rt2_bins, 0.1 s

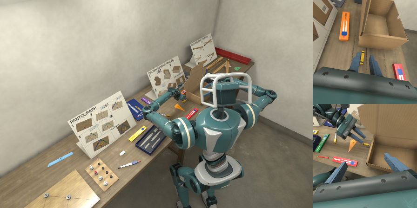R 461 -210 163, 44 56 -70, 80 -60 1, 110. L 558 -74 58, 25 -70 -67, -94 -34 1, 26. Base. Camera -549 590 1112, 70 -26 -67, -34 -94 0

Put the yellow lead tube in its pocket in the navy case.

0 128 128 128 128 128 128 0 130 125 119 128 129 131 194 128 128 128
